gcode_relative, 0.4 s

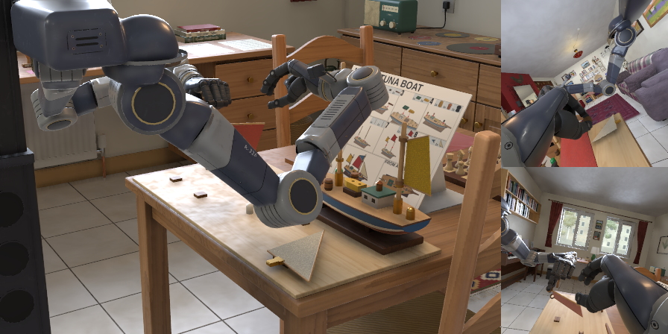R 475 43 290, -42 66 -62, 21 74 64, 21, tips 15 29 125, 24 65 126, 6 65 125, -10 40 66, -22 39 60. L 383 136 227, -9 -70 -71, -5 71 -70, 0, tips 16 -39 125, 16 -54 125, 7 -44 67, -10 -41 60, -22 -40 54. Base. Camera -359 -1230 651, 50 81 -32, 85 -52 -1

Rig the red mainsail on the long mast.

T2 G91 G1 X-6.6 Y-16.7 Z15.1 A-4.8 B-4.4 C-11.4 S0.4
